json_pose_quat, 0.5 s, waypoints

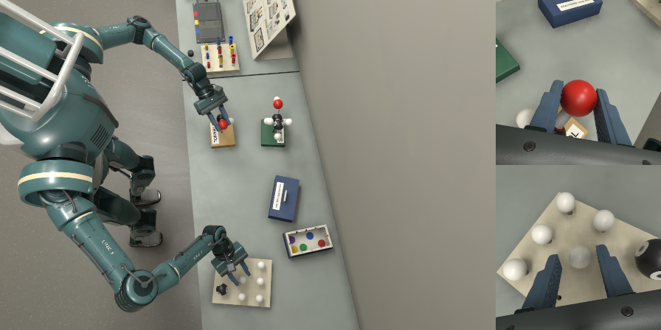R 495 -463 62, 37 -60 -71, -85 -52 0, 40. L 488 71 167, 38 -67 -64, -87 -50 0, 35. Base. Camera 430 -539 1292, 11 36 -93, 99 -13 6
{"right": {"position": [0.495, -0.463, 0.062], "rotation": [0.189, 0.806, -0.452, 0.333], "gripper": 0.040}, "left": {"position": [0.488, 0.071, 0.167], "rotation": [0.213, 0.785, -0.451, 0.367], "gripper": 0.035}, "base": [0.000, 0.000, 0.000]}

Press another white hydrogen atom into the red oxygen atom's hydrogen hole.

{"right": {"position": [0.503, -0.476, 0.042], "rotation": [0.188, 0.806, -0.451, 0.333]}, "left": {"position": [0.488, 0.072, 0.168], "rotation": [0.213, 0.785, -0.452, 0.366], "gripper": 0.000}}
